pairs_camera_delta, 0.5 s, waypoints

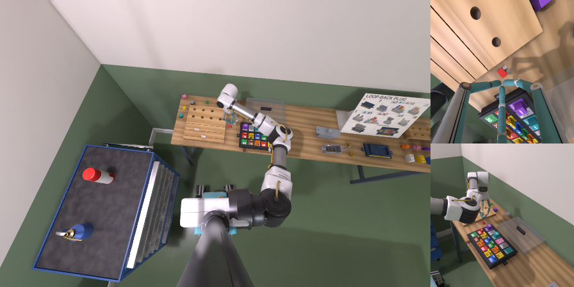R 117 -153 1163, 13 47 87, 95 -30 2, 5, tips 0 -9 199, 8 4 200, -8 4 199. Base. Camera 1092, 0 -36 -93

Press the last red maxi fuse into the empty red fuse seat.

position x=+0 y=+14 z=+37 rotation rx=+0.1 ry=-0.1 rz=-0.1 thumb thumb_x=+0 thumb_y=+0 thumb_z=+0 index index_x=+0 index_y=+1 index_z=-1 middle middle_x=+0 middle_y=+0 middle_z=+0 | base forward=+0 left=+0 turn_left=+0.0
